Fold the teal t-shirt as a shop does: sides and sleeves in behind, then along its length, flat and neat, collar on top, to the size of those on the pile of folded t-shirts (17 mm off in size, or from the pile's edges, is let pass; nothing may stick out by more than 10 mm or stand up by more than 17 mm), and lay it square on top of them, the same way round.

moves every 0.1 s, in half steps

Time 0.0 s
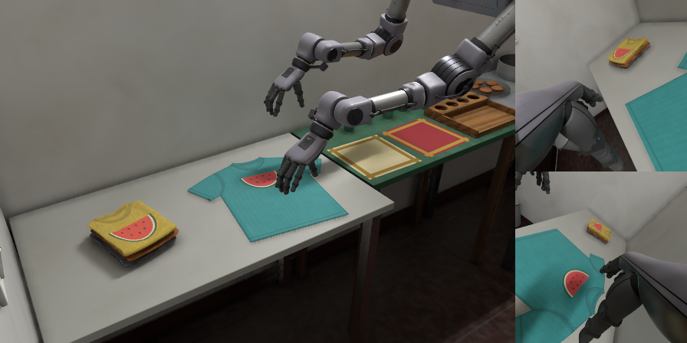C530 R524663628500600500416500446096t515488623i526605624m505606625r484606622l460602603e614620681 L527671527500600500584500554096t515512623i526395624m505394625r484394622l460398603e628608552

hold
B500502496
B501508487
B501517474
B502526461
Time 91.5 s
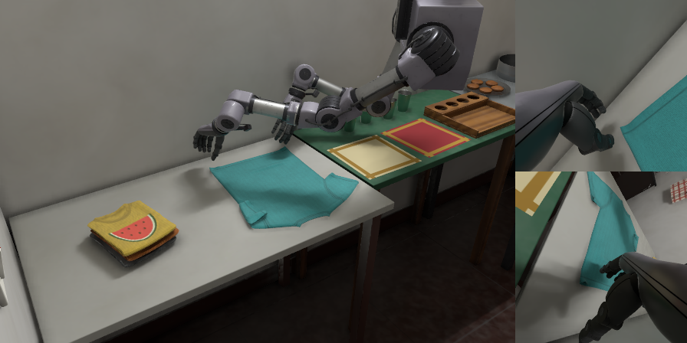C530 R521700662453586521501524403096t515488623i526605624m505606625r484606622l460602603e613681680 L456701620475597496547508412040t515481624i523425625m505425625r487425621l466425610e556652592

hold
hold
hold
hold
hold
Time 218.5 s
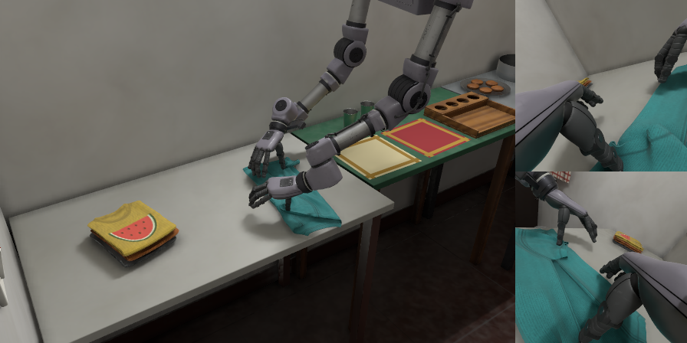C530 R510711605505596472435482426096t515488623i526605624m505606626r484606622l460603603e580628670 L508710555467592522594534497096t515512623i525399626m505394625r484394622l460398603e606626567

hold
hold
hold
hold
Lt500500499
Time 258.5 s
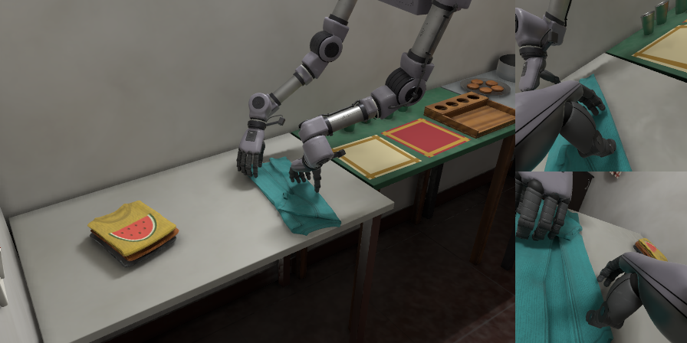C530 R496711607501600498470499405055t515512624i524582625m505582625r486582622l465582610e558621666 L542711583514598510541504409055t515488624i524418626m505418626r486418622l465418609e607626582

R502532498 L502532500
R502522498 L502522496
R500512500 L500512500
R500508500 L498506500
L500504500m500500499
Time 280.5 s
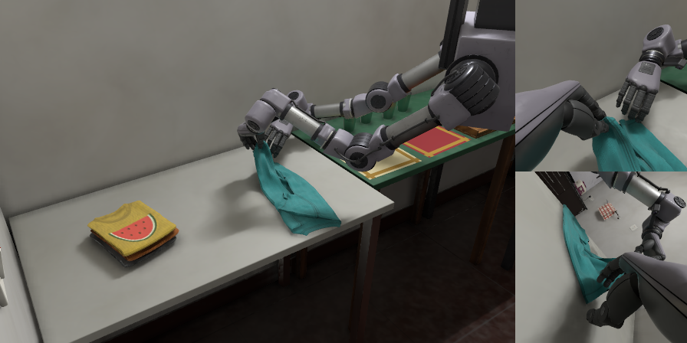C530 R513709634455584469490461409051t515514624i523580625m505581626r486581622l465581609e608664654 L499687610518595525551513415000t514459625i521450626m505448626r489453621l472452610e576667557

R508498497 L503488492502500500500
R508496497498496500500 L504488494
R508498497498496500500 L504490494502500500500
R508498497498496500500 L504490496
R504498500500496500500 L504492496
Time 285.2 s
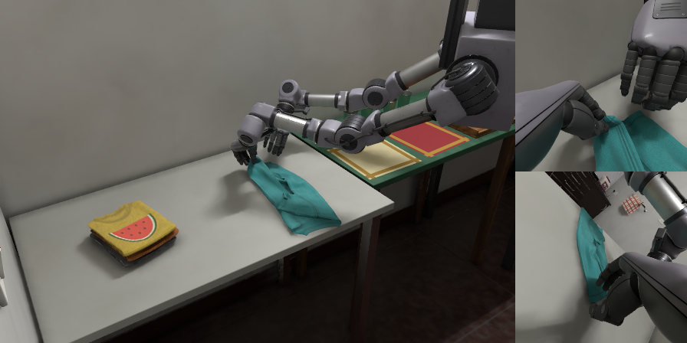C530 R514706634468594488496486401033t515523624i523571625m505571625r487571622l467572609e604661652 L492708619520597516552503415000t514459625i521450626m505448626r489453621l472452610e569655564

R485502485512498505500 L492498497
R487504487512498503500 L494498496502500496500
R485504487512498503500 L492496497504500496500
R487504487512498505500 L492496497
R489506489514498505500 L494498496502500498500
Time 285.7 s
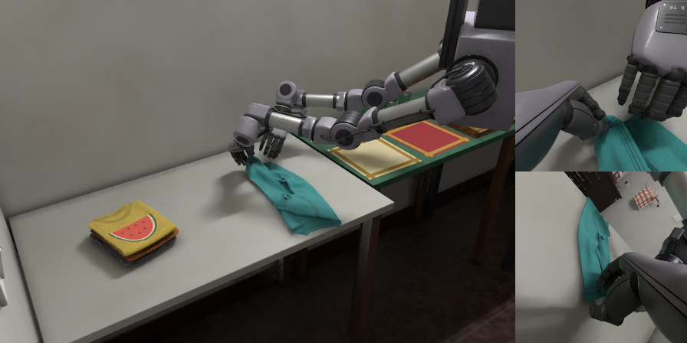C530 R510707631465594499498498400033t515523624i523571625m505571625r487571622l467572609e602660648 L490708618523596518552504415000t514459625i521450626m505448626r489453621l472452610e566652563

R491506491514498503500 L496498498
R491506493512498503500 L496500498502500498500
R494510494508498503500
R496516496
R498522498
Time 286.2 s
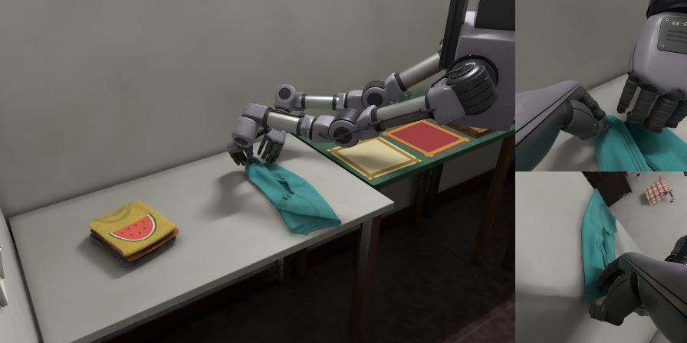C530 R509710629463593505499505400033t515523624i523571625m505571625r487571622l467572609e602660646 L490708618524595519552504415000t514459625i521450626m505448626r489453621l472452610e564649562

R498524500
R498524500
R498522500
R502514502500502498500
R506506504 L502502502498500500500
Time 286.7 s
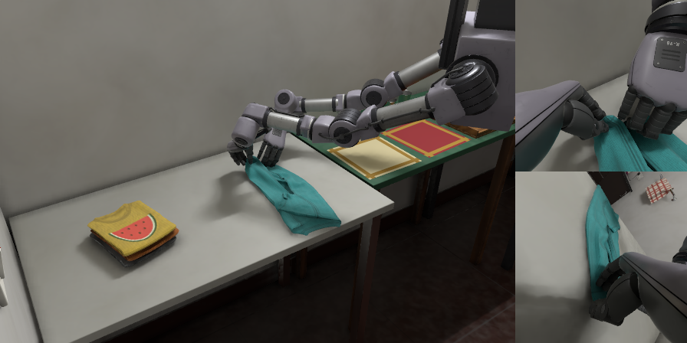C530 R508714629463593505498505400033t515523624i523571625m505571625r487571622l467572609e601658646 L490707618524595519552504415000t514459625i521450626m505448626r489453621l472452610e564649562

R510506505500500496500i500501501
R514506507500500494500 L506504504498500502500
R515506509500500494500
R516506507500500494500 L506504504498500502500
R517506509499500492500 L506504502498500502500
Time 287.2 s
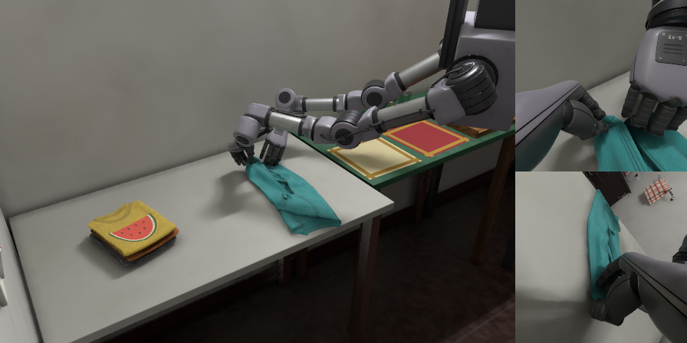C530 R511714631467594504499504400033t515523624i523571625m505571625r487571622l467572609e602659647 L491708619523596517552503415000t514459625i521450626m505448626r489453621l472452610e566651563

R519506509499502492500 L506506504498500502500
R519506509499502492500 L506506502496500502500
R518506507499500492500i500501500 L506504502
R519506509499500492500 L506504502498500502500
R519506509499500492500 L506504504498500504500
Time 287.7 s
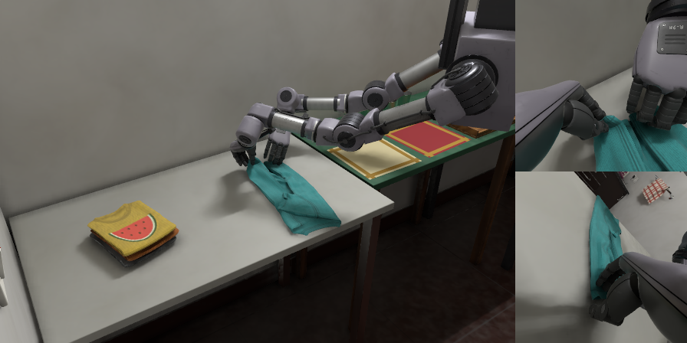C530 R515715633473596503498502400033t515522624i523571625m505571625r487571622l467572609e603661648 L492709619521597515552502415000t514459625i521450626m505448626r489453621l472452610e568654564

R518506507 L506504504498500504500
R517506509502500494500 L506504504498500502500
R517506509499502492500 L506506502496500502500
R517506509499502492500
R516506507500500494500 L504504504498500502500
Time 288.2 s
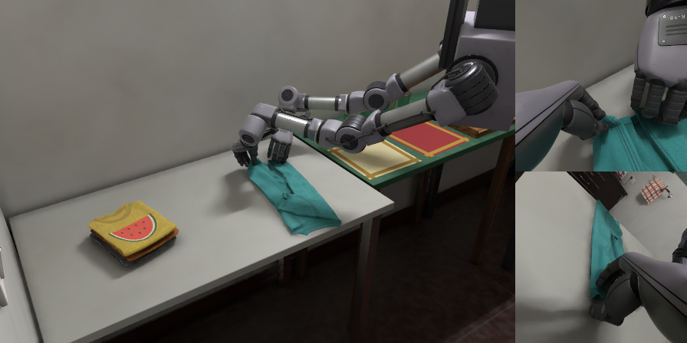C530 R519715635477597502497502400034t515522624i523572625m505571625r487571622l467572609e604662649 L493710620518597513552502415000t514459625i521450626m505448626r489453621l472452610e570656565

R514506505500500494500 L504504502498500502500
R512506505500500494500 L504504502498500502500
R512506505 L504502502
R510506503502500496500
hold
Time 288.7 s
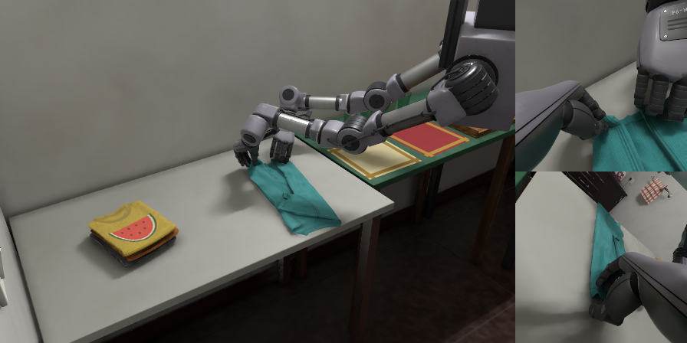C530 R521715636481598502497501400034t515522624i523572625m505571625r487571622l467572609e605663650 L494711620517598512552502415000t514459625i521450626m505448626r489453621l472452610e571657565

hold
hold
R502502498498500500500
R502496498496500498500
R500494498494500498500
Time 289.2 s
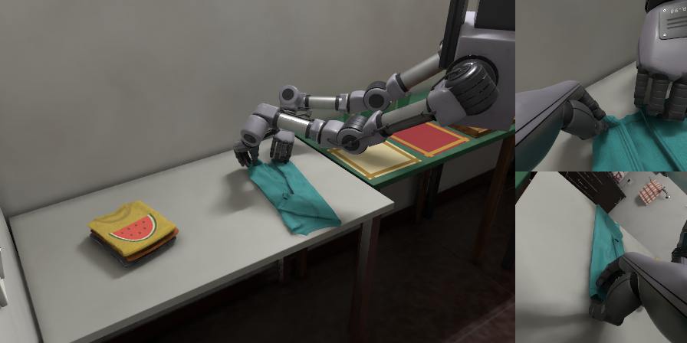C530 R521714635482598500497499400034t515522624i523571625m505571625r487571622l467572609e605662650 L494711620517598512552502415000t514459625i521450626m505448626r489453621l472452610e571657565

R498492496492500499500
R496496496492500499500 L500500500
R496500496492500497500
R498506496492500497500
R498510496494500498500
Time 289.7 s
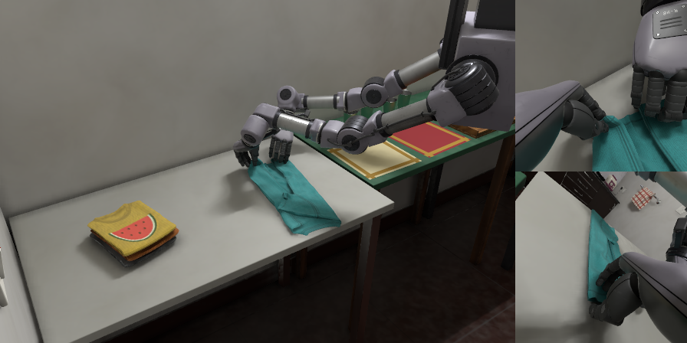C530 R520714634484598493497492400034t515522624i523572625m505571625r487571622l467572609e602659652 L494711620517598512552502415000t514459625i521450626m505448626r489453621l472452610e571657565

R498512496494500498500
R500514498
R500508500498500500500i500499500
Rt499499501
R502508498i500499500
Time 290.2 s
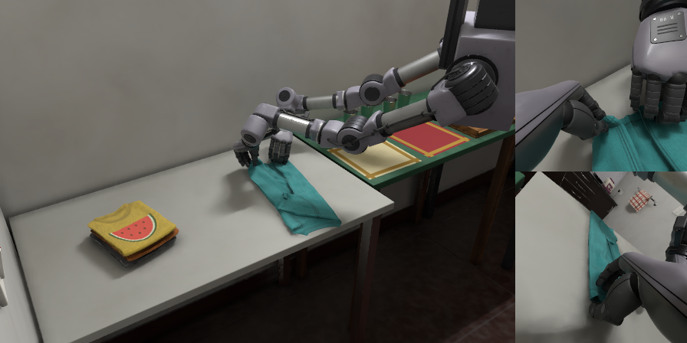C530 R520715634484598491497490401033t516523624i523571625m505571625r487571622l467572609e601656652 L494711620517598512552502415000t514459625i521450626m505448626r489453621l472452610e571657565

hold
hold
R502510494t499500501i500498500m500499501r500498500l500498500
R501510492t499504500i500495500m500496500r500495500l501495500
R501510490i500495500m500495500
R503510490t499506500i499495500m500495500r500495500l501495500
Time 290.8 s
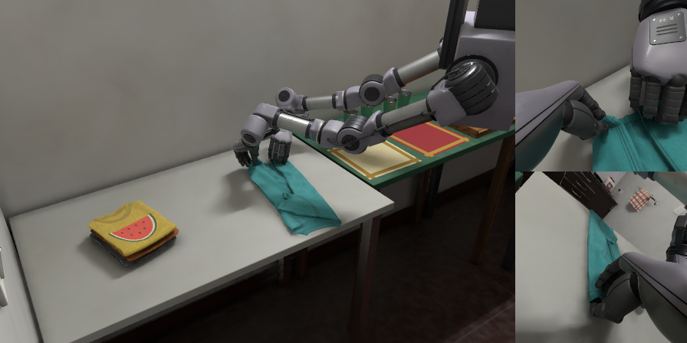C530 R519715633484598491497490401026t514525624i522567625m505567625r487567622l468568609e601656652 L494711620517598512552502415000t514459625i521450626m505448626r489453621l472452610e571657565

R503510490i499495500m500495500r500495500l501495500
R503510490t501505500i500495500m500495500r500495500l501495500
R503510490t501506500i500495500m500495500r500495500l501495500
R505510490t501506500i500495500m500495500r500495500l501495500
R505510490t501506500i500495500m500495500r500495500l501495500
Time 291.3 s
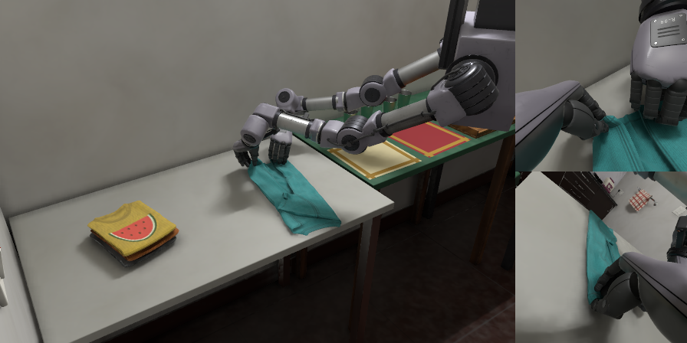C530 R519715631484598490497490401012t514532625i521559625m505559625r488559622l469560609e601657651 L494711620517598512552502415000t514459625i521450626m505448626r489453621l472452610e571657565

R503510492t501506500i500495500m500495500r500495500l501495500
R503510492t501507499i500495500m500495500r500495500l501495500
R503510492t501507499i500496500m500495500r500495500l501495500
Rt500507499i500496500m500495500r500495500l501495500
Ri500496500m500494499r500495500l501494500
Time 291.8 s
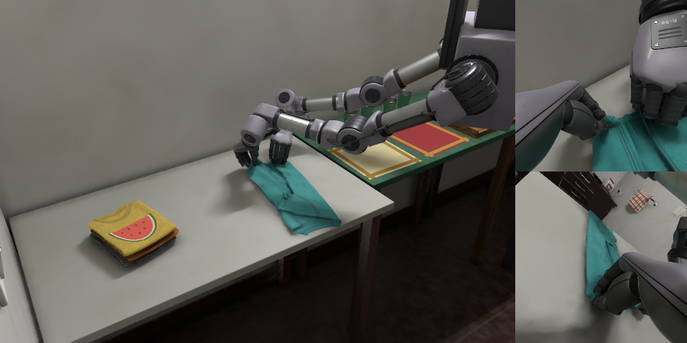C530 R519715630484598490497489401001t514536625i521552625m505553626r489551622l471553610e601657650 L494711620517598512552502415000t514459625i521450626m505448626r489453621l472452610e571657565

R504510498t501502499i500501500m500494499r500495500l501495500
Rt501511497i500496498m500496498
Rt503527490i499488495m500493496
Rt506540480i498481491m500490494
Rt507543477i498479490m500487493
Ri498479489
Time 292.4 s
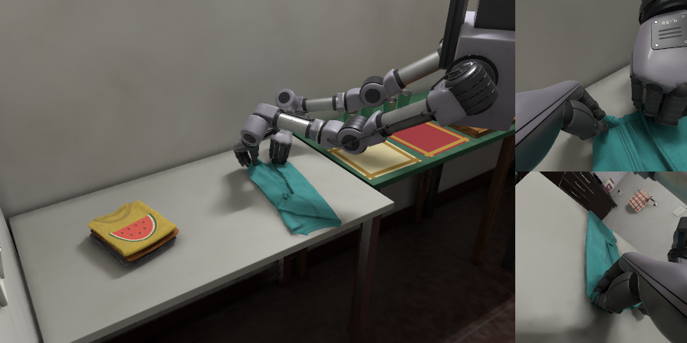C530 R519715630484598490497489401000t514539625i521551625m505553627r489547622l472548610e601657650 L494711620517598512552502415000t514459625i521450626m505448626r489453621l472452610e571657565

Rt507541477
Ri498478489
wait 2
R504504498500500502500m500485492 L502498498
R506500496 L502494496502500500500
R506494496500500504500 L504492496
R504488496500500506500 L504490496502500500500
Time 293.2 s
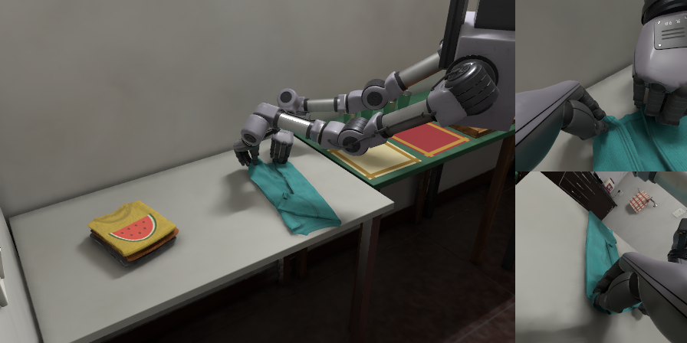C530 R520714629482598490497489401000t513540625i521551625m505553627r489547622l472548610e603660649 L494710620517598513552503415000t514459625i521450626m505448626r489453621l472452610e572658565

R502482496501502508500 L502488496504500500500
R502480496501502508500 L500486496
R502482496500500506500 L502488494502500498500
R504484498500500506500 L502488496502500498500
R504484498500500506500 L502492496
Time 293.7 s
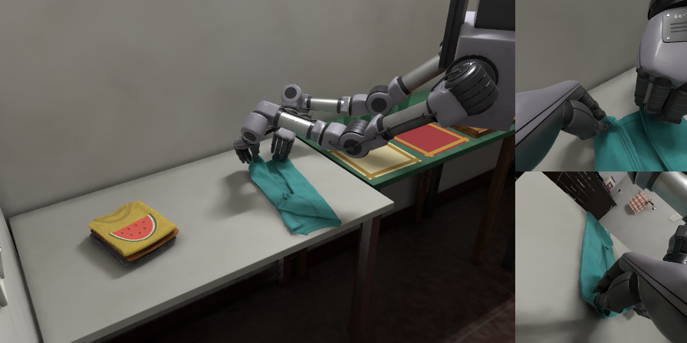C530 R520709628475596491497490401000t513540624i521551625m505553627r489547622l472548610e607665648 L494706619518597516552504415000t514459625i521450626m505448626r489453621l472452610e573659564

R502488498 L502492496502500500500
R500492498
L498498500502500500500
R500500500
L500500500
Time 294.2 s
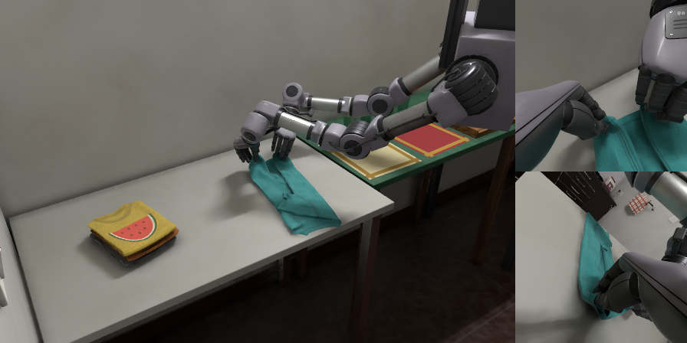C530 R521708628474596491497490401000t513540624i521551625m505553627r489547622l472548610e607666647 L494705618518597517552505415000t514459625i521450626m505448626r489453621l472452610e573660563

hold
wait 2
R500492498500500502500 L500494498
R502484498500502504500 L502486494502500500500
R504480494500502506500 L503480492504500500500
R505478492500500506500 L505480490504500500500
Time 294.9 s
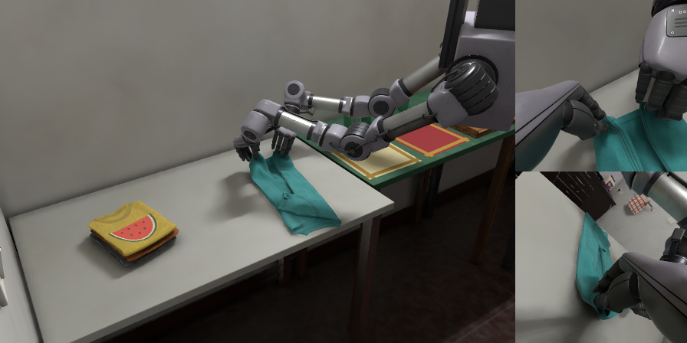C530 R521705627472596491497490401000t513540624i521551625m505553627r489547622l472548610e609668646 L495703617518597518552507415000t514459625i521450626m505448626r489453621l472452610e573661562

R505474490500500506500 L505476488504500500500
R505472490502500506500 L505476488506502500500
R507472488502500506500 L505474486506502500500
R507472486500500506500 L507474484504500500500
R509474485500500506500 L507474482504500500500
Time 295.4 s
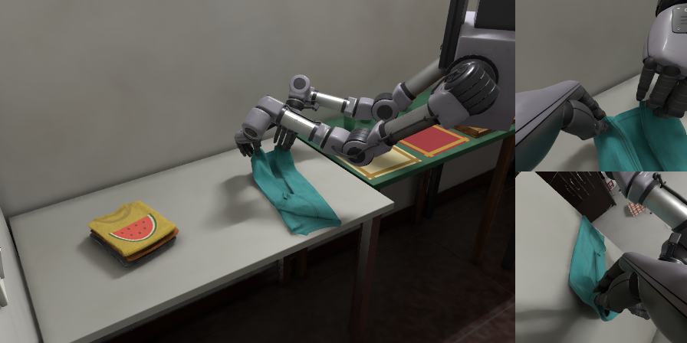C530 R522698624467594492497491400000t513540624i521551625m505553627r489547622l472548610e611671643 L496696614518596522552510415000t514459625i521450626m505448626r489453621l472452610e575664560

R509472485 L509476481504502498500
R509474481498500502500 L507476482504502498500
R507476480498498502500 L507478482504502500500
R509478479498498502500 L509482479
R509478479498498502500 L509482479502502500500
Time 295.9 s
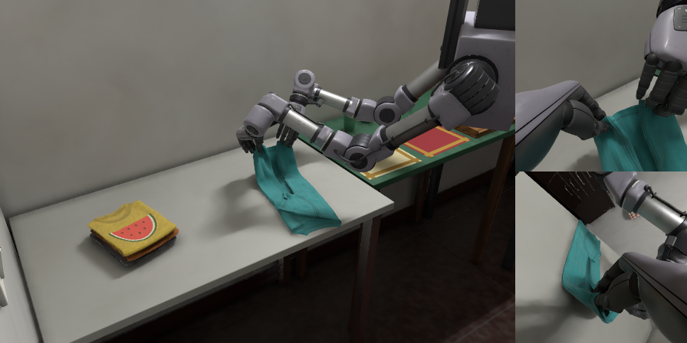C530 R524691620464593492498490400000t513540624i521551625m505553627r489547622l472548610e613672640 L498691609518595525551513415000t514459625i521450626m505448626r489453621l472452610e576667556

R509482481 L507484484
R505486486498500502500 L505486488502500500500
R503492490 L503492492
hold
hold
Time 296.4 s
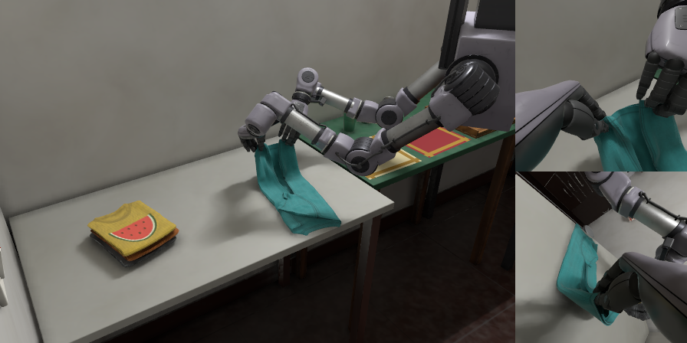C530 R526689616462592490499489401000t513540624i521551625m505553627r489547622l472548610e613673637 L500688606518595526550514415000t514459625i521450626m505448626r489453621l472452610e576668554

R500500502
hold
hold
hold
B497503501
B489511502
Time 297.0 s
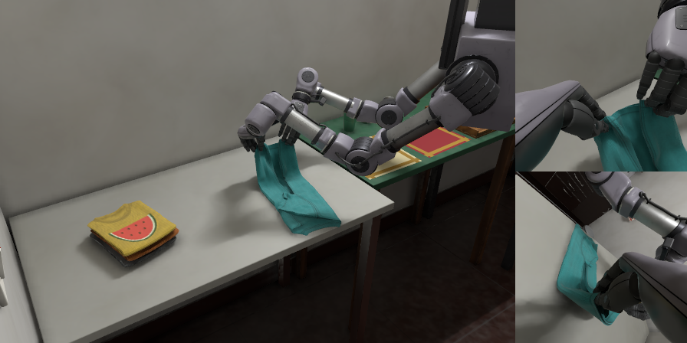C530 R526688616462592491499489401000t513540624i521551625m505553627r489547622l472548610e613673637 L500688606518595526550514415000t514459625i521450626m505448626r489453621l472452610e576668553

B478522504
R503502492500500500500 B468532505
B460539506
R502500496 B456543507
B455544507
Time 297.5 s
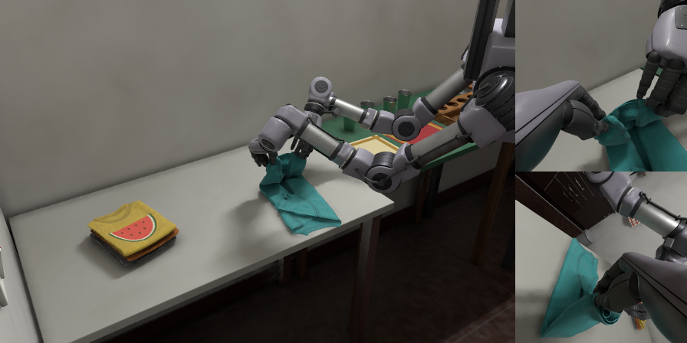C530 R537688589463592490501489401000t513540624i521551625m505553627r489547622l472548610e622673615 L511688578518595526552514416000t514459625i521450626m505448626r489453621l472452610e587668531

B458542507
L500500500 B463537506
B470529505
B480520503
B490510501
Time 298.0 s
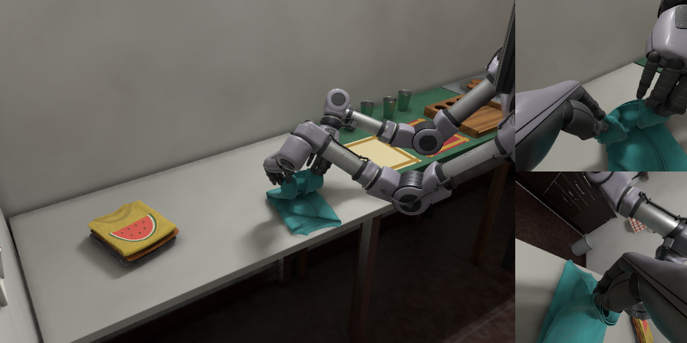C530 R547689566463592489503489401000t513540624i521551625m505553627r489547622l472548610e632673591 L521688555517595527554514417000t514459625i521450626m505448626r489453621l472452610e598668507

hold
hold
hold
hold
hold
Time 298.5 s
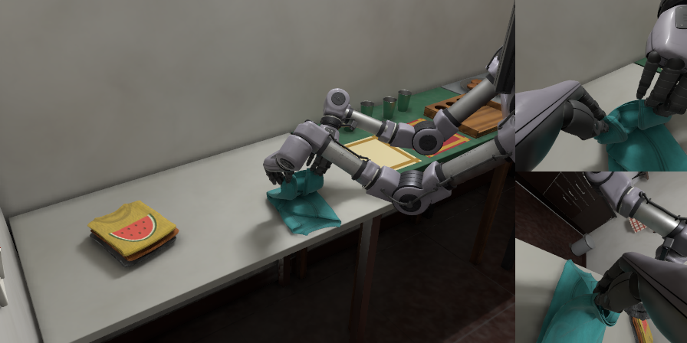C530 R546688567463592489502489401000t513540624i521551625m505553627r489547622l472548610e633673591 L521688556517595527554514417000t514459625i521450626m505448626r489453621l472452610e599668506

hold
hold
R502502496 L502504496
R503506490498500498500 L505506490502500502500
R505508486 L507510486
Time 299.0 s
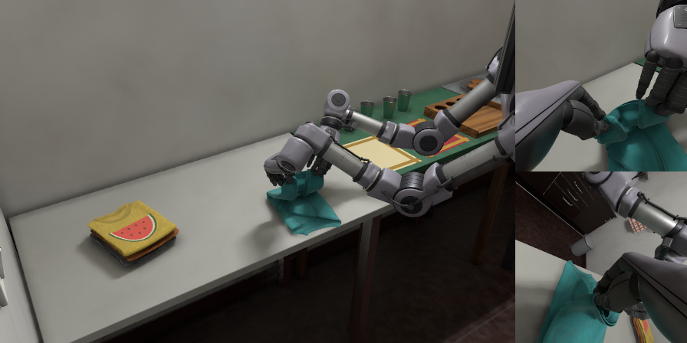C530 R547689566464592488502489401000t513540624i521551625m505553627r489547622l472548610e633673590 L521689554517595528553515417000t514459625i521450626m505448626r489453621l472452610e599669505

R507510486498498496500 L507510486502500502500
R507510486498498496500 L505512486502502502500
R505512486496498496500 L505512484
R507514484496498496500 L507514482502500502500
R507514482496498496500 L509516481502500504500
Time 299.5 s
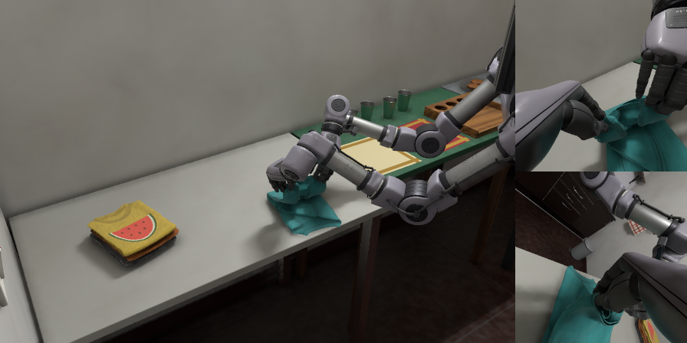C530 R549692562467593485504486401000t513540624i521551625m505553627r489547622l472548610e634674588 L523692550515595529553517417000t514459625i521450626m505448626r489453621l472452610e602673501

R507516482 L509518483502502504500
R507516484496498496500 L507518484502502504500
R507518486 L505518484502500502500
R505518486496498498500 L507518484502500502500
R505518486496500498500 L507520486502500502500
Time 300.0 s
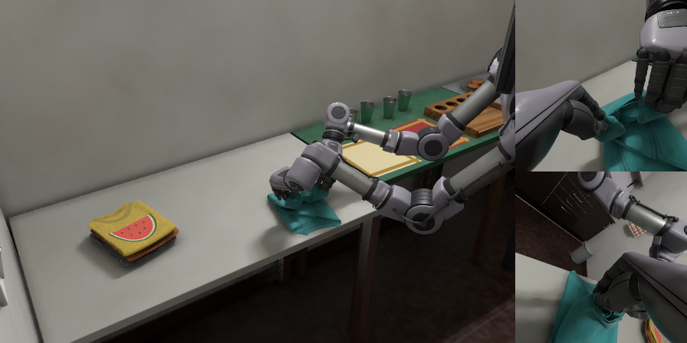C530 R550697557469593482505482402000t513540624i521551625m505553627r489547622l472548610e636675586 L525697546513594530551520417000t514459625i521450626m505448626r489453621l472452610e605676496

R507518486496500496500 L507520486502500504500
R507518488496498496500 L505520486502500504500
R505518488496498498500 L505520488
R503518490 L503518490502500502500
R503516490498500498500 L503516492502500502500
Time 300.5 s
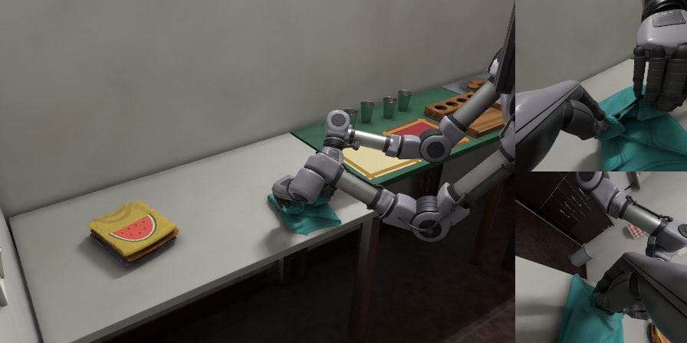C530 R552701554471593479505479402000t513540624i521551625m505553627r489547622l472548610e637676584 L526702543510594532551523417000t514459625i521450626m505448626r489453621l472452610e608679493

R503516492496498498500 L503514490502500502500
R504512494 L501512492
R502508498 L502508496500500502500
hold
hold
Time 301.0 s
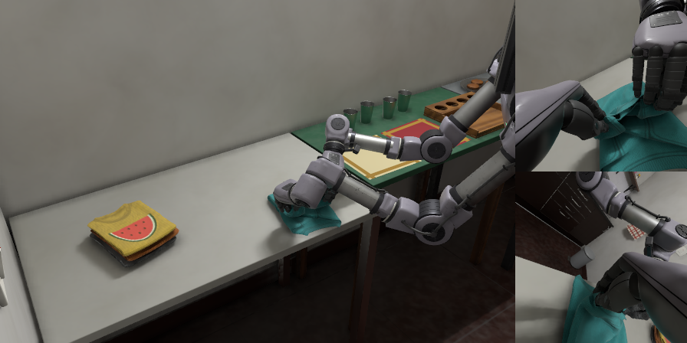C530 R552704553472593477506478403000t513540624i521551625m505553627r489547622l472548610e638677584 L526704542509594533551524417000t514459625i521450626m505448626r489453621l472452610e610680491

hold
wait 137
R502504498 L500504498502500500500
R504508496500500498500 L502508494502500502500
R508510493 L501510492502500502500
R508512493 L501510492504500504500
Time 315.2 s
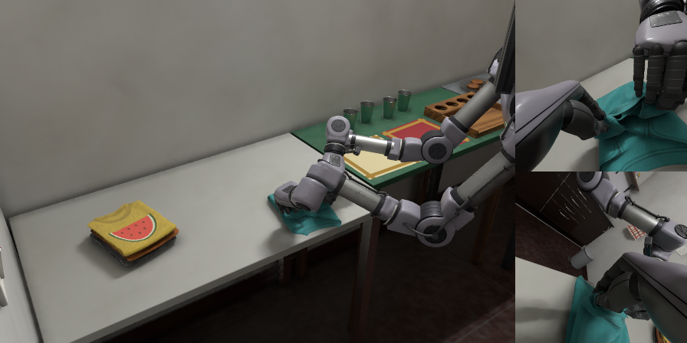C530 R553705552473593477506477403000t512540624i521551625m505553627r489547622l472548610e638677583 L526705541508594534550526417000t514459625i521450626m505448626r489453621l472452610e610681489

R506514494500500498500 L501512492504500504500
R506514494 L503514492504500504500
R506514496 L501516492504500504500
R506514498500500498500 L502516494
R506514498 L502516496504500502500
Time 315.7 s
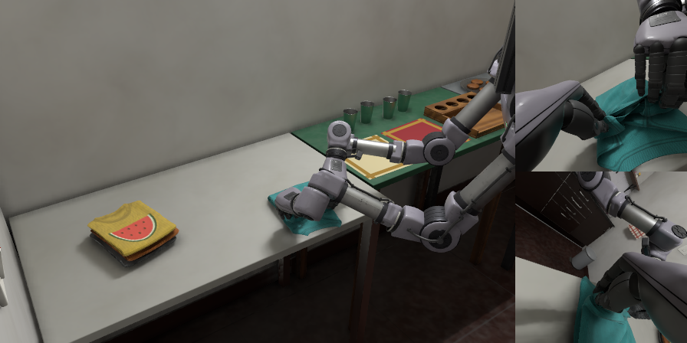C530 R555709551474594477505477403000t512540624i521551625m505553627r489547622l472548610e640678582 L527709539505593537549530418000t514459625i521450626m505448626r489453621l472452610e612682486

R504514498500498498500 L500514498
R504514498 L500514496504500502500
R502510498500500498500 L500512496
R502506500
hold
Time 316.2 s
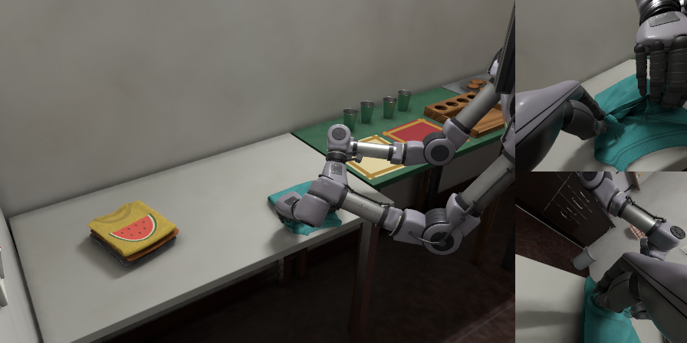C530 R556711550475594476505477403000t512540624i521551625m505553627r489547622l472548610e640678582 L527711539504592539549532419000t514459625i521450626m505448626r489453621l472452610e613683485

hold
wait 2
Lt501482491
Lt495515500
Lt495516500
Lt494518499
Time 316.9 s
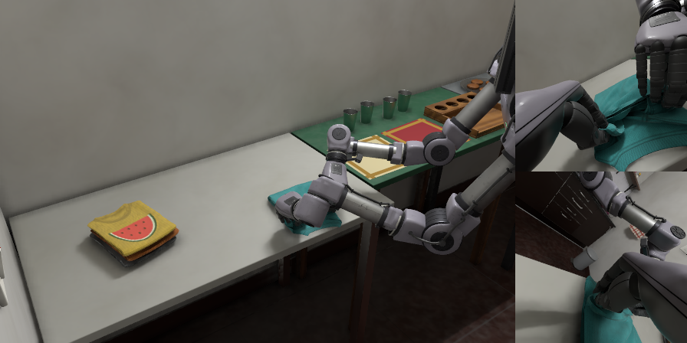C530 R556711550476594476505477403000t512540624i521551625m505553627r489547622l472548610e640678582 L527711539504592539549532419000t508476625i519467618m505459621r489454621l472452610e613683485

hold
hold
hold
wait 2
Rt510540477i501507501m500508500r499508500l499506501
Rl498508501
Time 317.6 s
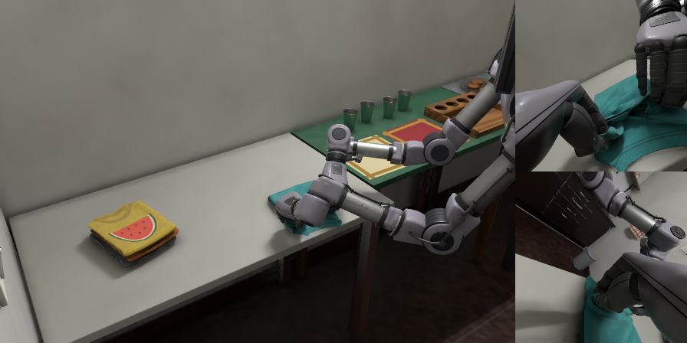C530 R556711550476594476505477403000t512543624i521553626m505556627r489549622l471549610e640678582 L527711539505592539549532419000t507482624i519472614m505462619r489454621l472452610e613683485

Ri501507501m500508499r499508500l497514503
Ri501508500m500508499r499508500l497514502
Ri501507499m500508498r499509500l497514501
Ri501507499m500508498r499510500l499506500
Ri501507498m500509498r499511501l499506500
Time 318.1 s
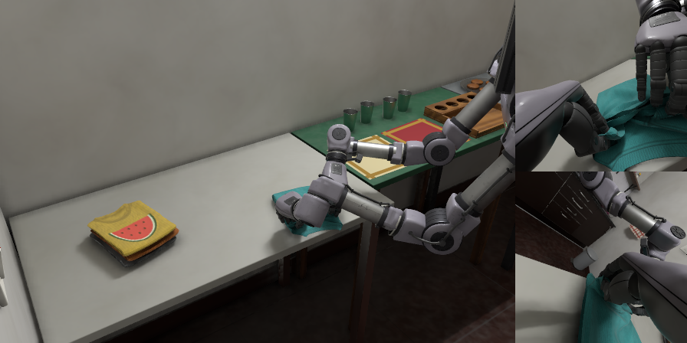C530 R556711550476594476505477403000t519570610i523580628m505574626r488564622l468567613e640678582 L527711539505592539549532419000t507482624i519472614m505462619r489454621l472452610e613683485

Ri501507498m500511499r499512501l499506500
Rm500510500r499512500l499506500
Ri500501499r499512500l499506499
Rr499512499l499506499
Ri500498500l499506499
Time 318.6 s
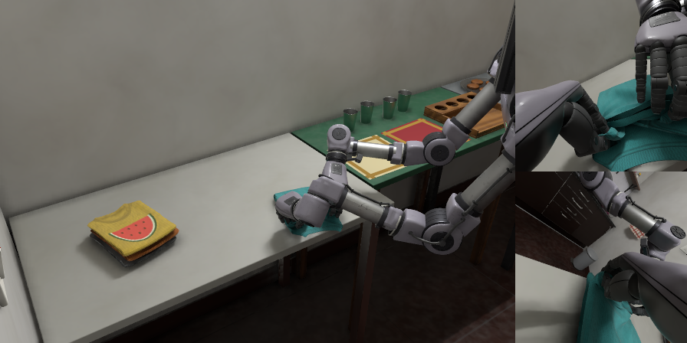C530 R556711550476594476505477403000t521577604i524589625m505587626r486583622l467573612e640678582 L527711539505592539549532419000t507482624i519472614m505462619r489454621l472452610e613683485

hold
Rl499506499
Rl499506499
Rl499506499
Rl499506499
Rl499506499 L500500502494500496500
